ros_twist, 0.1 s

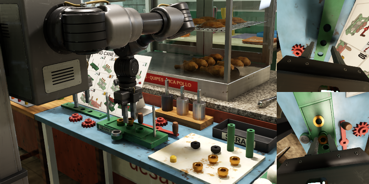R 416 -45 72, 0 0 -100, 100 -3 0, 30. L 473 330 47, 0 0 -100, 100 0 0, 57. Base. Camera -442 -908 557, 69 65 -30, 67 -74 -5

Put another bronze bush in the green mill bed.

right_twist: {linear: {x: 0.001, y: 0.000, z: -0.035}, angular: {x: 0.00, y: 0.00, z: 0.00}}
right_gripper: {position: 0.001}
left_twist: {linear: {x: 0.000, y: 0.000, z: 0.000}, angular: {x: 0.00, y: 0.00, z: 0.00}}
left_gripper: {position: 0.057}
cmd_vel: {linear: {x: 0.000, y: 0.000}, angular: {z: 0.00}}
